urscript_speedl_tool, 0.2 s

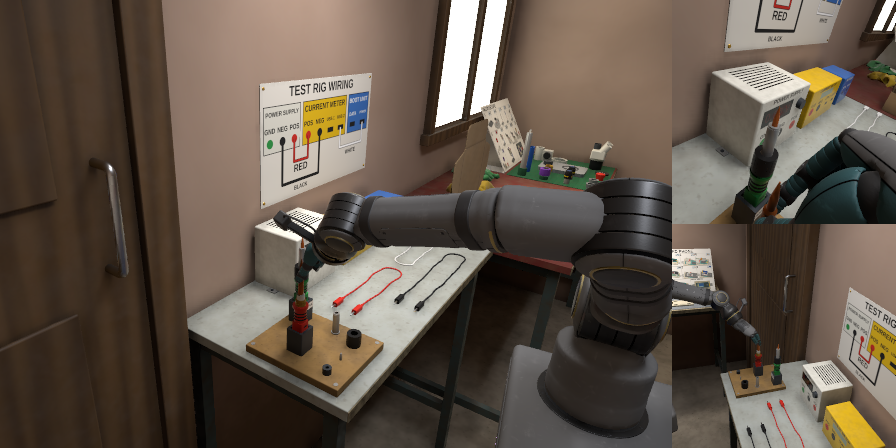R -35 392 716, -46 87 18, 32 -2 95, 0, tips 14 30 104, 14 48 105, 6 37 58. Base. Camera 559, 2 38 92, 100 -5 0

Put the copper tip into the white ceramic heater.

speedl(in_tool([0.000, -0.002, 0.002, 0.00, 0.00, 0.00]), a=5)
rq_move(255)
set_thumb([0.000, 0.000, 0.000])
set_index([0.000, 0.000, 0.000])
set_middle([0.000, 0.000, 0.000])
set_base([0.000, 0.000, 0.00])
